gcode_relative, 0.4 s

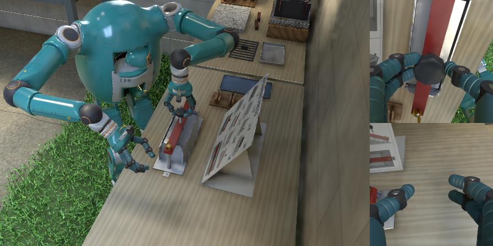R 656 -174 179, 60 52 -61, 65 -76 0, 45, tips 0 -31 146, 12 30 146, -12 31 146. L 482 46 173, 2 1 -100, -58 -81 -2, 32, tips 0 24 145, 12 -22 145, -12 -27 147. Base. Camera 1399 -475 1066, -64 38 -67, 49 87 3

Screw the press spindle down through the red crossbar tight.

T2 G91 G1 X-1.5 Y1.2 Z0.2 A0.3 B0.2 C-27.4 S10.5
T2 M100 (thumb) 0.0 -0.7 -1.0
T2 M100 (index) 0.0 -2.4 1.8
T2 M100 (middle) 0.0 0.3 -0.5
M100 (base) 0.2 -0.2 -0.1
